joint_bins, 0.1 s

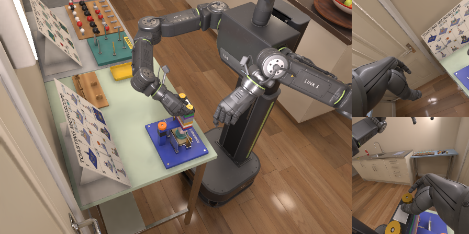R joints 85 20 -88 79 143 -69 -15, 423 71 245, -75 14 -64, 18 98 1, 20, tips 13 17 105, 13 63 105, 6 36 62, -8 34 55, -18 32 50. L joints 144 66 -111 112 95 -81 43, 471 280 420, 0 0 -100, -100 4 0, 33, tips 13 -8 105, 12 -70 105, 5 -37 62, -9 -34 56, -18 -32 50. Torso joints 739. Base. Camera 926 606 1046, -41 -50 -76, -81 58 6

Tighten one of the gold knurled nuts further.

128 128 128 128 128 128 128 58 129 131 128 128 126 128 128 128 128 128 128 128 128 128 128 128 128 128 128 128 128 128 103 128 128 128 128 128 128 128 128 128 128 128 128 128 128 128 128 128 128 128
